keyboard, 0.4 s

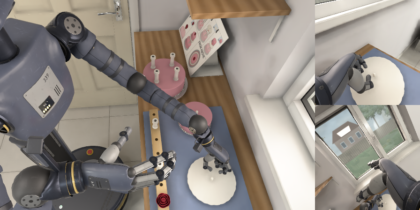R -14 442 212, 63 21 75, 78 -21 -60, 96, tips 15 -12 123, 21 106 124, 4 106 125, -13 107 122, -28 104 102. L 244 920 317, -7 90 -42, -96 6 29, 13, tips 17 -28 107, 17 -67 108, 6 -43 74, -10 -41 66, -22 -40 60. Base. Camera 980, 1 82 57, 100 -2 0

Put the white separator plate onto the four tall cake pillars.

L> a4 f25 s14 x4 thumb 1 -5 0 index 1 5 0
